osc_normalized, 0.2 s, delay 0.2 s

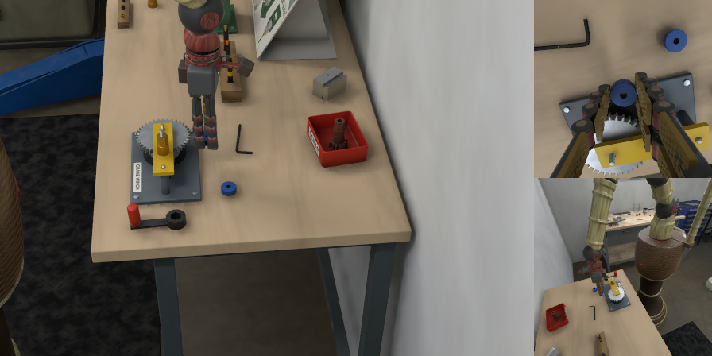R 584 -9 84, 0 -1 -100, -53 -85 0, 29. Camera 69 -1293 1181, 34 67 -66, 90 -44 1

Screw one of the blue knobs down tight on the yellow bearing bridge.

[-0.158, 0.148, 0.095, 0.003, 0.000, 0.170, 0.68]
